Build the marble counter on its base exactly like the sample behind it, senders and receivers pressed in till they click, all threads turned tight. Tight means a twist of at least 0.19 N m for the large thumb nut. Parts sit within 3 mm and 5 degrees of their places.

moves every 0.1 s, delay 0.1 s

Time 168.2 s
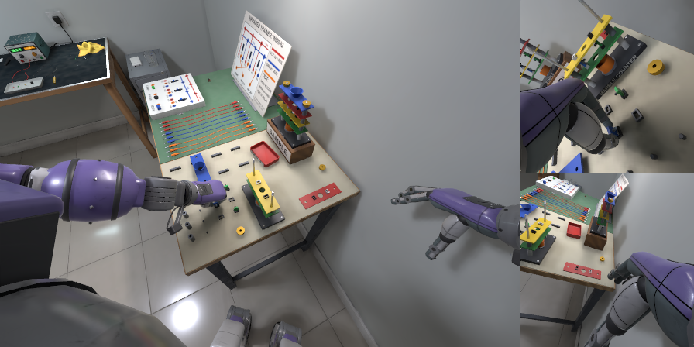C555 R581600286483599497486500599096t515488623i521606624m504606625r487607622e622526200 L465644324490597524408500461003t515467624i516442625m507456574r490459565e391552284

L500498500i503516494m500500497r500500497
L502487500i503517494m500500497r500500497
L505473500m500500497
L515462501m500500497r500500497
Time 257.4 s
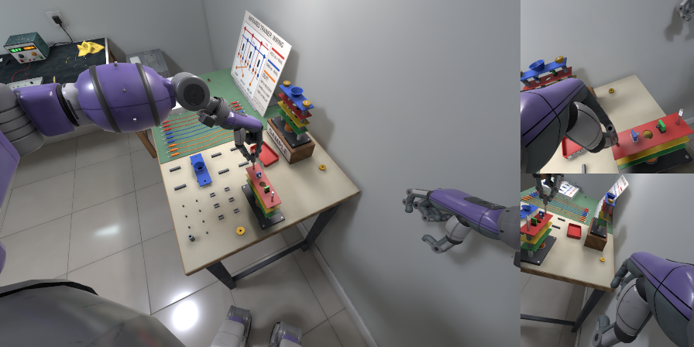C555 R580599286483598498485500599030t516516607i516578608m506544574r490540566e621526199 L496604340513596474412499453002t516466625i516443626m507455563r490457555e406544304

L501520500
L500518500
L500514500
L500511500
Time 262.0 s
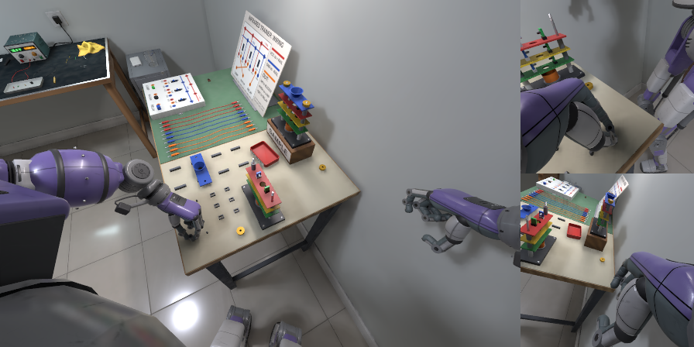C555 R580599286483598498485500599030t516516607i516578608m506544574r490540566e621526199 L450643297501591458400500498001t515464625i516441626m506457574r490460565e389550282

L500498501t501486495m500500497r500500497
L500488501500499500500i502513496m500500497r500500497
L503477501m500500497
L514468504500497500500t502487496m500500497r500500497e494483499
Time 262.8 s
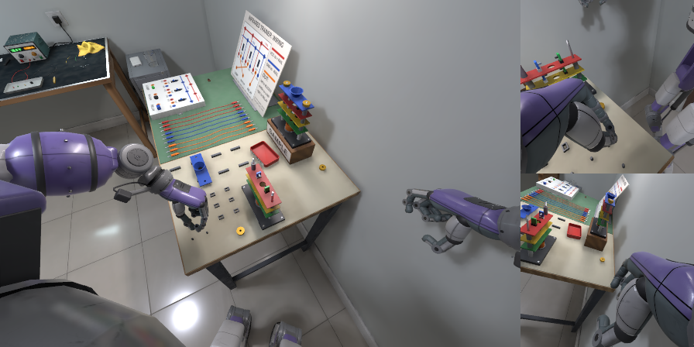C555 R580599286483598498485500599030t516516607i516578608m506544574r490540566e621526199 L461626301505591458401500488000t515464624i516441626m507456566r490459558e387543283

L544470513500490499500
L543471513500490499500
L543470513500489500500m500499498r500498499
L544469512500489500500
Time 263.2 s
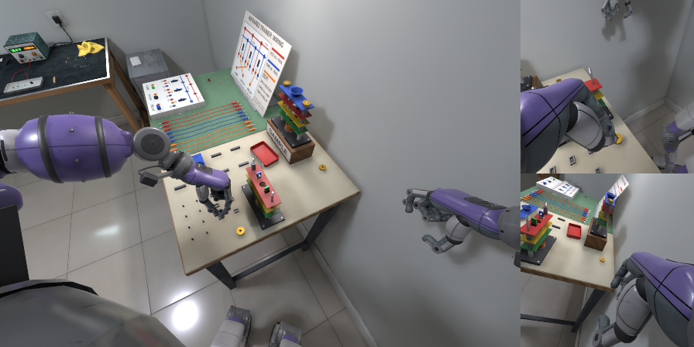C555 R580599286483598498485500599030t516516607i516578608m506544574r490540566e621526199 L480614306511590459403500474000t515464624i516441626m507456564r490459557e391544289

L544470512500489499500
L542471512500490499500
L542472512500490500500e522499525
L537480511500491500500
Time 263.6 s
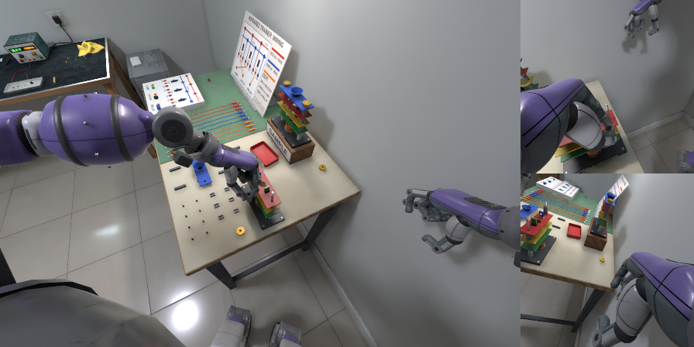C555 R580599286483598498485500599030t516516607i516578608m506544574r490540566e621526199 L498601311517591461408500460001t515464624i516441626m507455563r490457556e399545298

L530490508500493500500
L517502505
L506510502500498500500
L500510500
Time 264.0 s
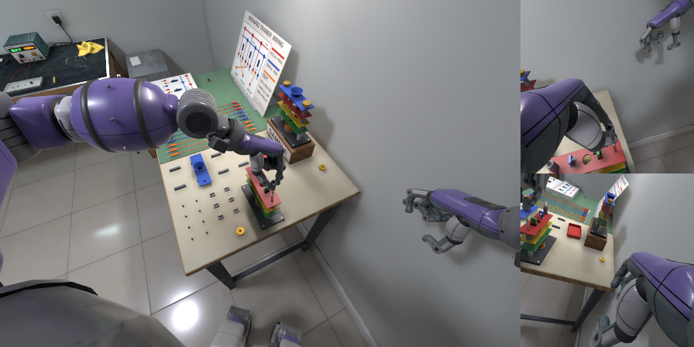C555 R580599286483598498485500599030t516516607i516578608m506544574r490540566e621526199 L508599313520591462412500453001t515464624i516441626m507455563r490457556e405547303

hold
hold
hold
L498500498501500497500
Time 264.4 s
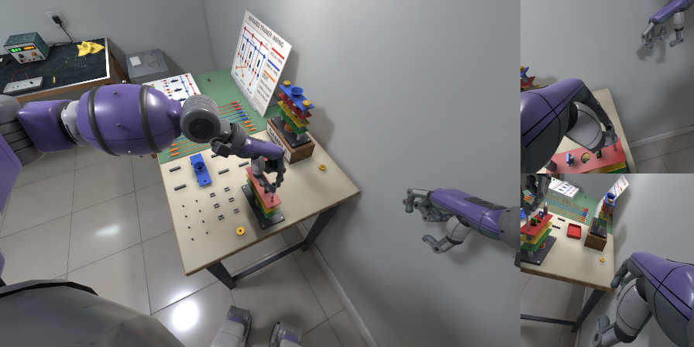C555 R580599286483598498485500599030t516516607i516578608m506544574r490540566e621526199 L508601313520591463412500452001t515464624i516441626m507455563r490457556e405547302

L497500497501500495500
hold
hold
hold
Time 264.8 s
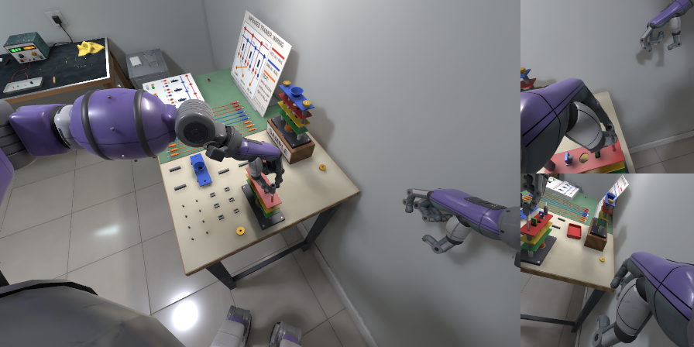C555 R580599286483598498485500599030t516516607i516578608m506544574r490540566e622526199 L508600313524590463412504452001t515464624i516441626m507455563r490457556e403548301

hold
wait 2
L501501500
L501503500
L500505500
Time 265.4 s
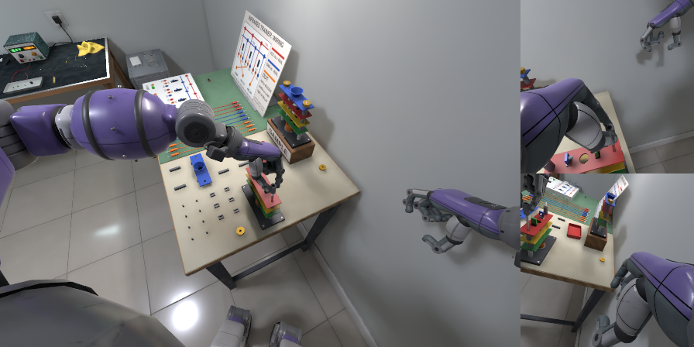C555 R580599286483598498485500599030t516516607i516578608m506544574r490540566e621526199 L508601313524590463412504452001t515464624i516441626m507455563r490457556e403548301

L500506499
L500506499
L500505500
hold
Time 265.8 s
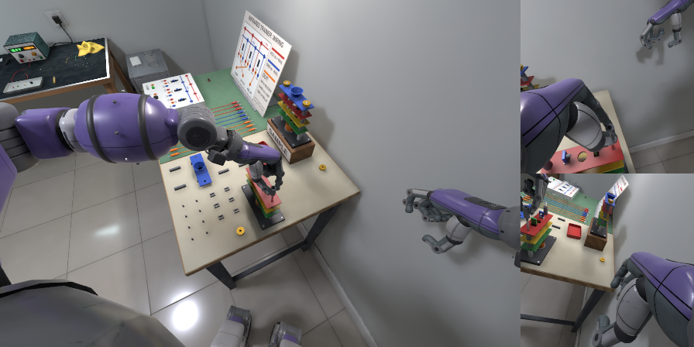C555 R580599286483598498485500599030t516516607i516578608m506544574r490540566e621526199 L508603313524590463412504452001t515464624i516441626m507455563r490457556e404549301

hold
hold
L500508500
L500516500
L500520500
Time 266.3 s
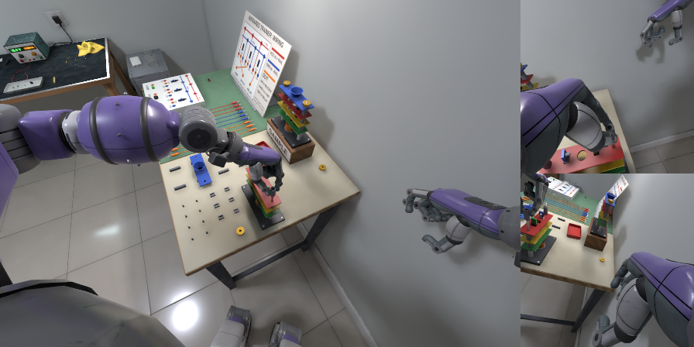C555 R580599286483598498485500599030t516516607i516578608m506544574r490540566e621526199 L508607313524590463412504452001t515464624i516441626m507455563r490457556e404550301

L500517500
L500514500
L500510500
L500506500
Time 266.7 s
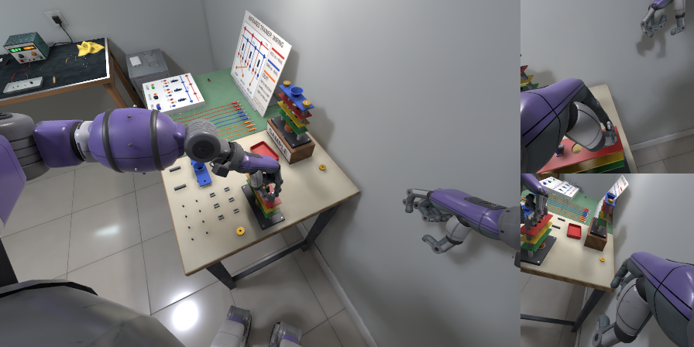C555 R580599286483598498485500599030t516516607i516578608m506544574r490540566e621526199 L508612313524590463412504452001t515464624i516441626m507455563r490457556e405552300

hold
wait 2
Lt501494498i501507498
Lt500501500i500501500
Li500499500
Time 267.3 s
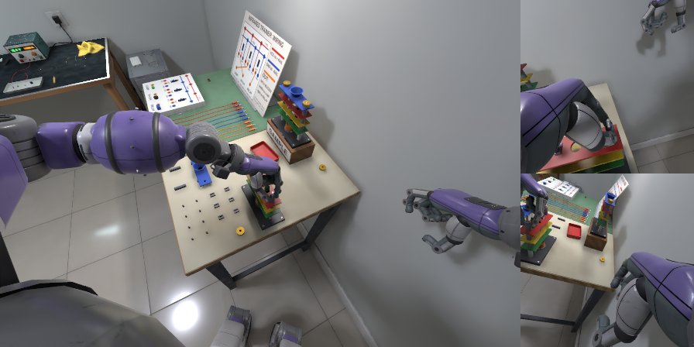C555 R580599286483598498485500599030t516516607i516578608m506544574r490540566e621526199 L508613313524590463412504452001t515464624i516441626m507455563r490457556e405553300

Lt500501500i500498500
Lt500501500i500498500
Lt500503500i499497500
Lt500508500i499493500m500501504r500502504
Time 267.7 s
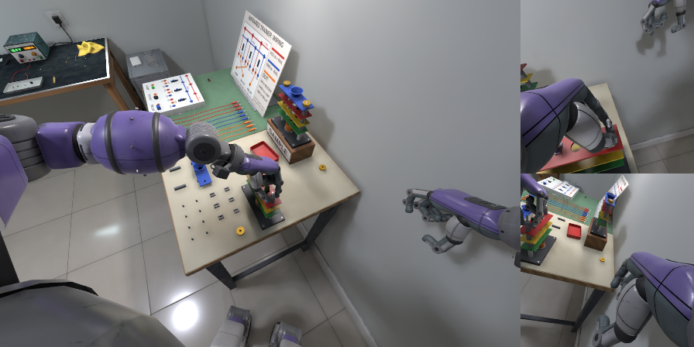C555 R580599286483598498485500599030t516516607i516578608m506544574r490540566e621526199 L508613313524590463412504452005t515467624i515438626m507455563r490457556e405553300

Lt500507500i499495500r500501505
Lm500501508r500501505
Lm499500505r500501506
L500500501m499499504
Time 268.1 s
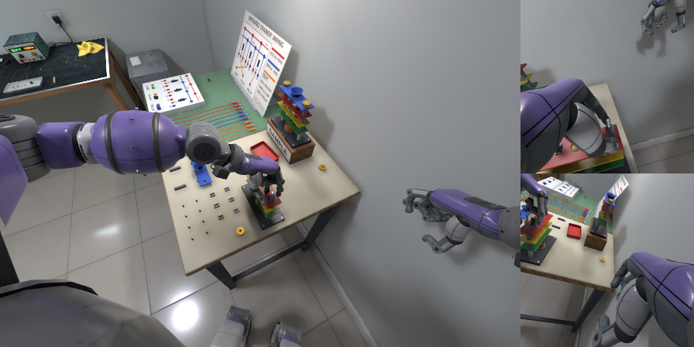C555 R580599286483598498485500599030t516516607i516578608m506544574r490540566e621526199 L508613313524590463412504452014t515474624i515433626m507457570r490459562e405553300

L499495503m500500502r500501504
L498491505i500500499m500500502
L497489505m500500502
L497490505m500500502
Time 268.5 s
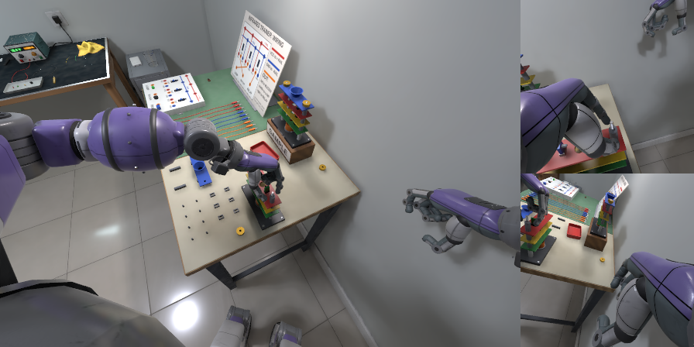C555 R580599286483598498485500599030t516516607i516578608m506544574r490540566e621526199 L507610314524590463412504452014t515474624i515433625m506456572r490460566e404552300

L498494503500500499500m500500502
hold
hold
hold
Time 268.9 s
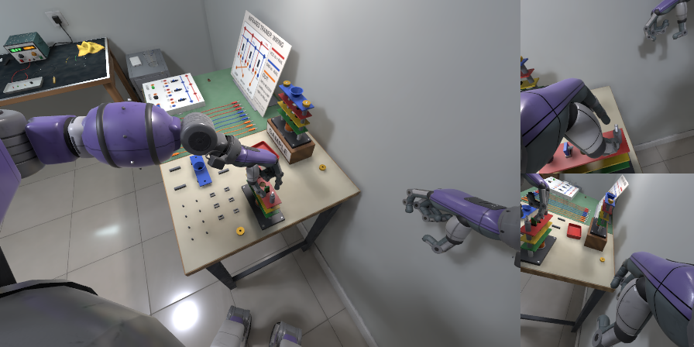C555 R580599286483598498485500599030t516516607i516578608m506544574r490540566e621526199 L507609315525590463412505452014t515474624i515432625m506457574r490460566e404551300

Lt500501500i500498501m500500501
Lt500509501i500490502m499499509
Lt500522502i502479502m498486535
Lt501529500i505471499m498458547
Lt501529497i505474497m500446538
Li506483497m502454516
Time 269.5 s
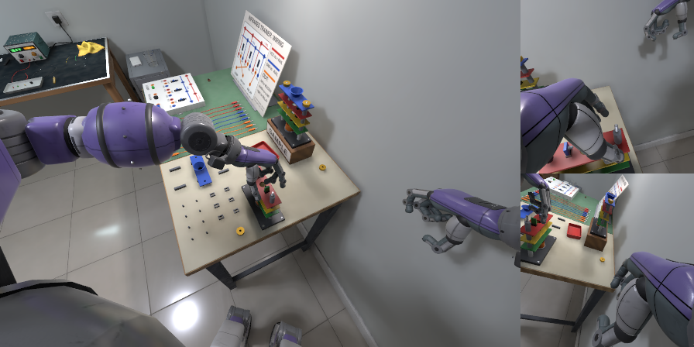C555 R580599286483598498485500599030t516516607i516578608m506544574r490540566e621526199 L507609315525590463412505452065t515499626i518406627m504431619r490460566e404551300

Li505493499m502475502
Li503498500m501489499
hold
hold
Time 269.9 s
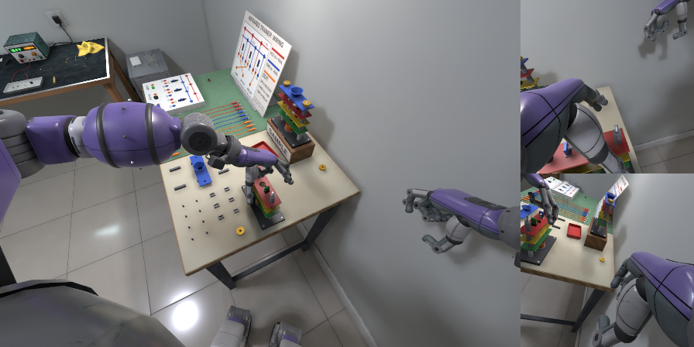C555 R580599286483598498485500599030t516516607i516578608m506544574r490540566e621526199 L507609315525590463412505452096t515512623i524394624m506395626r490460566e404551300

L493495505501500502500t500490502i500504501m500506500
L485489510503500503500t500484502i500509501m500511500
L477482517505501503500t499485501i500510500m500511500
L471480521505501504500t499490500m500511500e485479492
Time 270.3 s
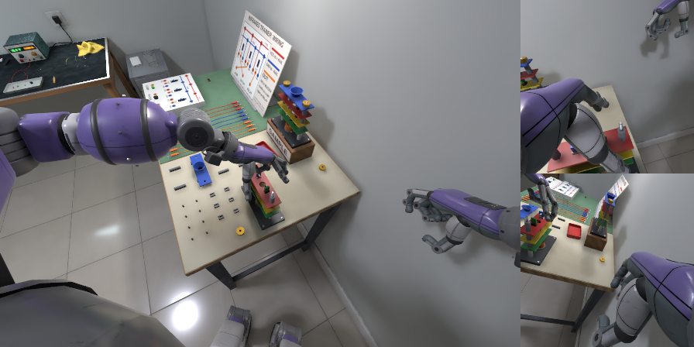C555 R580599286483598498485500599030t516516607i516578608m506544574r490540566e621526199 L504607317523591465412504452087t516503625i523403627m506400625r490460566e402549299

L465482526506501504500t500491500i501502498m500512500
L462487527506501504500t500495500i501505499m500512500
L461493527506501504500t500496500i500510500m500505500
L461495527506501505500t500498500i500510500m500504500
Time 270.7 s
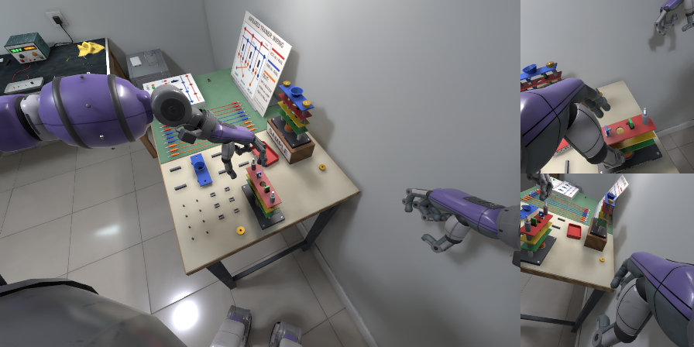C555 R580600286483598498485500599030t516516607i516578608m506544574r490540566e621526199 L488600329517595474411503454061t515490625i524411626m506417626r490460566e395541294

L461497528507501505500i500504500
L461500528507501504500t500497500i500503500
L461504528507501504500t500498500m500502500
L462510527507501505500t500494499i500504499m500504499r500500498
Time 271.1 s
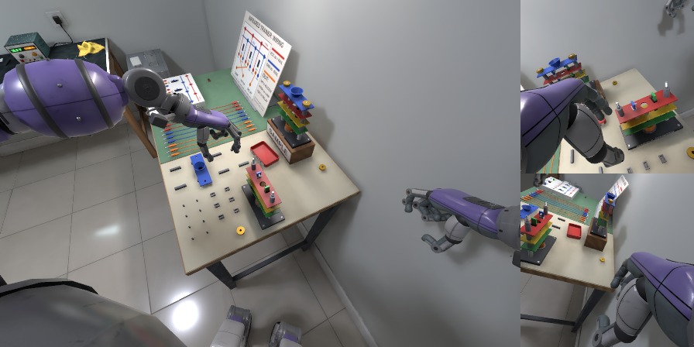C555 R580599286483598498485500599030t516516607i516578608m506544574r490540566e621526199 L472599341511598483411502455054t515488625i524419626m506419626r490460566e391539291

L465517525507501505500t500501500i500501500m500501500r499500500
L467525523507501505500t500501500i500499500m500499500r500500501
L472533520507501505500t500502500r500500501
L477538517507501505500e504508503
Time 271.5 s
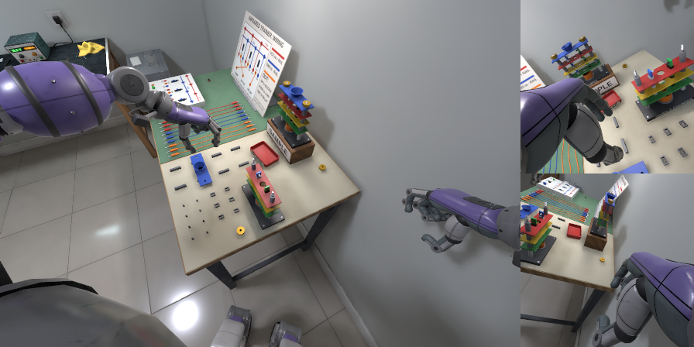C555 R580599286483598498485500599030t516516607i516578608m506544574r490540566e621526199 L458607352505600493410501457052t515487625i524420625m506420625r490460566e391541290

L480542514507501504500e505510504
L483542512507501504500
L484546510506501504500
L488544509506501503500
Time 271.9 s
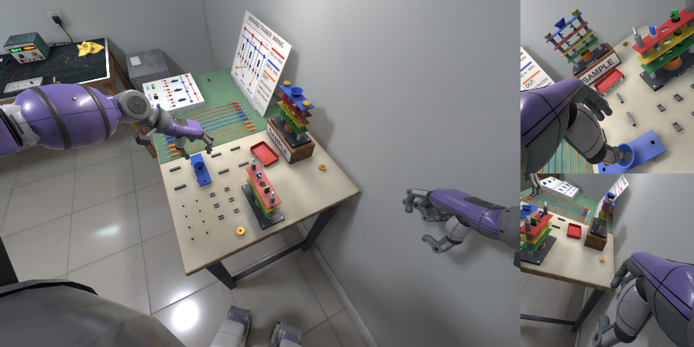C555 R580599286483598498485500599030t516516607i516578608m506544574r490540566e621526199 L449625358499600502409500458052t515487624i524420625m506420625r490460566e394547292

L492538505
L496531502502500501500
L498522501
L500517500
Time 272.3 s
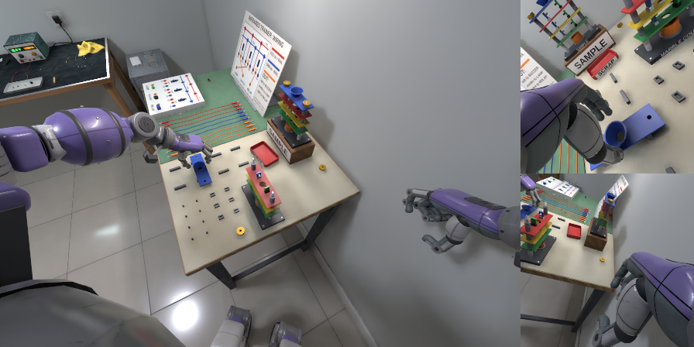C555 R580599286483598498485500599030t516516607i516578608m506544574r490540566e621526199 L446639360497600506409500459052t515487624i524420625m506420625r490460566e398554293

L500508500
L500503500
hold
hold
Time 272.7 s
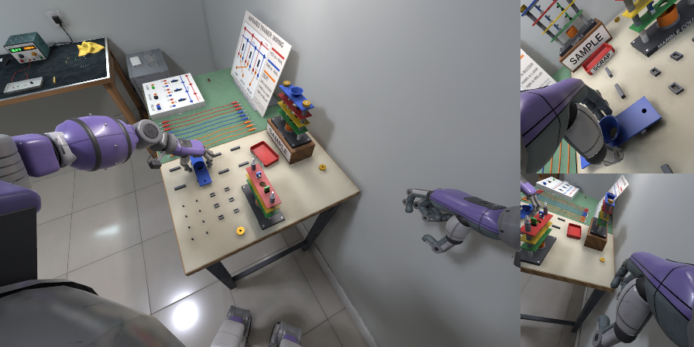C555 R580599286483598498485500599030t516516607i516578608m506544574r490540566e621526199 L446643360497600506409500459052t515487624i524420625m506420625r490460566e399556293

L500500500500499500500t500497500i500503500m500503500
L501500500t500494500i500505500m500505500
Li500505500m500505500
Lt500495500i500505500m500505500
Lt500496500i500505500m500505500
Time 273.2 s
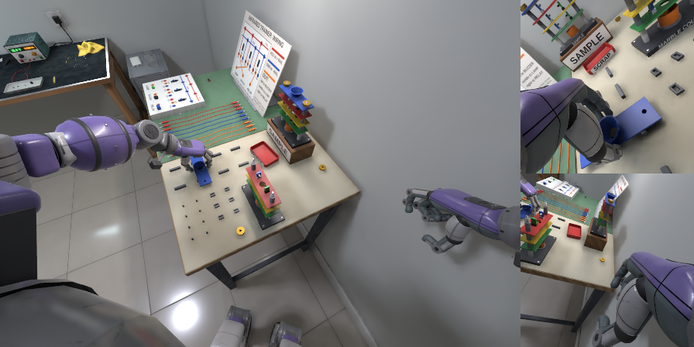C555 R580599286483598498485500599030t516516607i516578608m506544574r490540566e621526199 L446643360497600506409500458042t515482624i524424625m506425625r490460566e399555293

Lt500496500i500505500m500505500
Lt500496500i500505500m500505500
Lt500496500i500505500m500505500
Lt500495500i500505500m500505500
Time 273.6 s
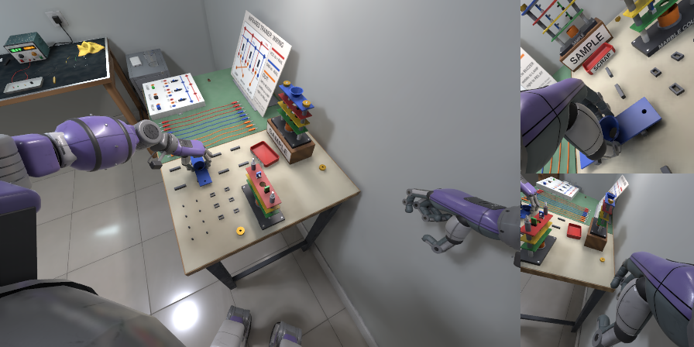C555 R580599286483598498485500599030t516516607i516578608m506544574r490540566e621526199 L446643360497600506409500458032t515477625i524431625m506431625r490460566e399555293

Lt500499500i500501500m500501500
Lt500493499i499503499m500502499r500500499
Lt501487497i499506498m500505498r500500497
Lt501484496i499508498m500507497
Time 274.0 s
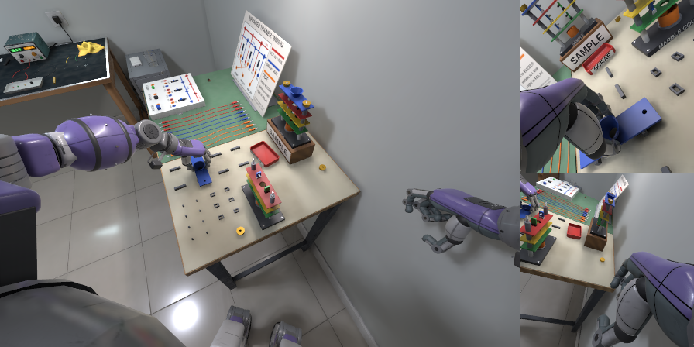C555 R580599286483598498485500599030t516516607i516578608m506544574r490540566e621526199 L446643360497600506409500458029t515476625i524432626m506432626r490460565e399555293

Li499509498r500500497
Lt501485496i499511497m500509497r500500497
hold
Lt502486497r500500497
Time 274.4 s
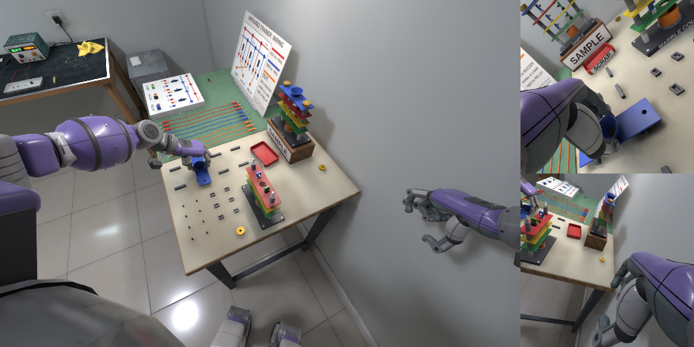C555 R580599286483598498485500599030t516516607i516578608m506544574r490540566e621526199 L446643360497600506409500458027t515474624i524432626m506432625r490460561e399555293

L500498500
L501488499r500499497
L505476497
L517467490
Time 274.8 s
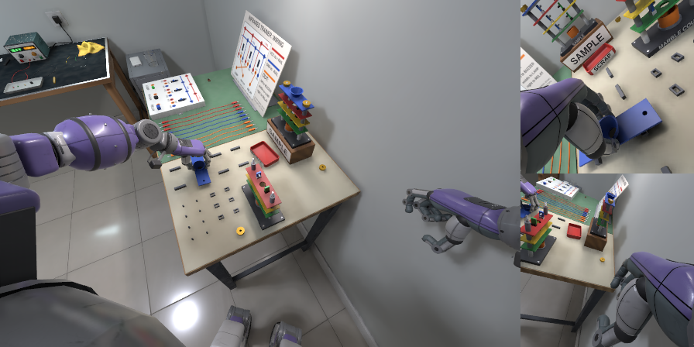C555 R580599286483598498485500599030t516516607i516578608m506544574r490540566e621526199 L447640360497600507409500458027t514474624i524432626m507433625r490459558e397552292

L530466482t503486497r500499498e489476498
L538466477
L540465476
L540465476
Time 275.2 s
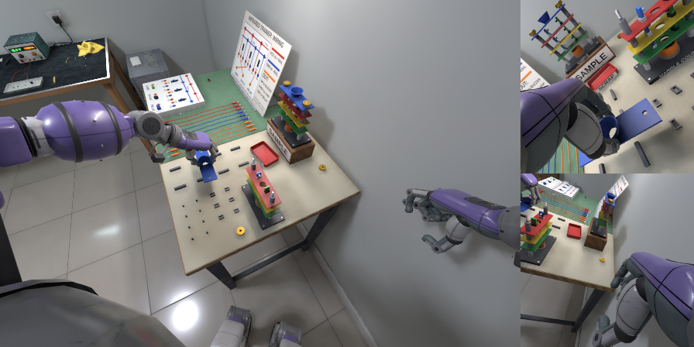C555 R580599286483598498485500599030t516516607i516578608m506544574r490540566e621526199 L459626352497600507409500458027t515474624i524432626m507433625r490458556e393544292

L539465477
L539464478
L538464478
L539465478
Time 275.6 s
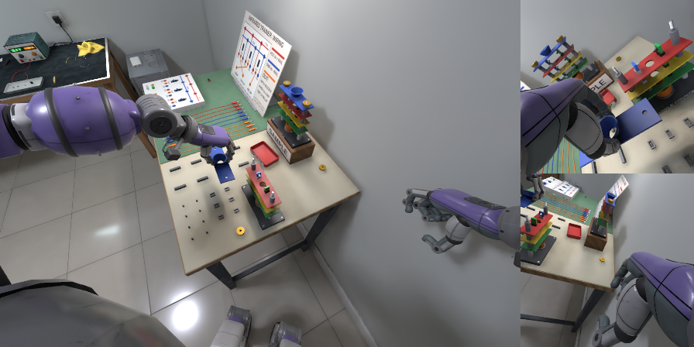C555 R580599286483598498485500599030t516516607i516578608m506544574r490540566e621526199 L475611343497600507409500458027t515474624i524432626m507433625r490458556e394542293

L540468476
L542472475e517500519
L544479474e522503522
L540492477e524508520
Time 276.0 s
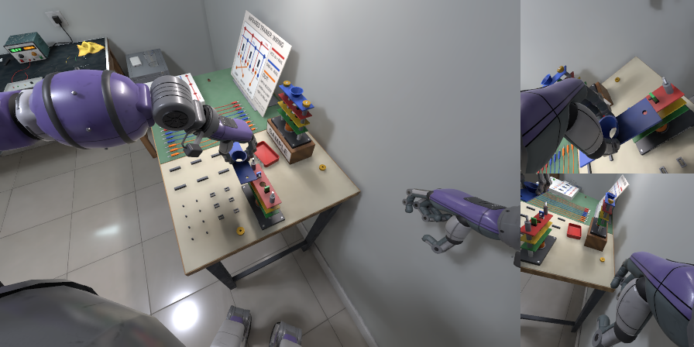C555 R580599286483598498485500599030t516516607i516578608m506544574r490540566e621526199 L491598332497600507409500458027t515474624i524432626m507433625r490458556e401542300

L532505481
L518514489499500499500
L507516496
L500510500
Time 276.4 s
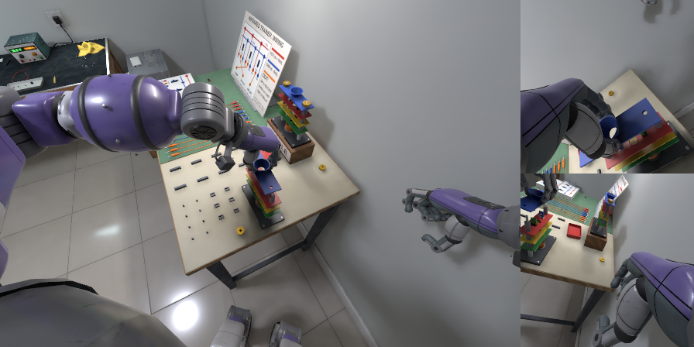C555 R580599286483598498485500599030t516516607i516578608m506544574r490540566e621526199 L502601326497600506409500458027t515474624i524432626m507433625r490458556e407547304

Lt504486497r500499500
hold
hold
L500501500501499499500
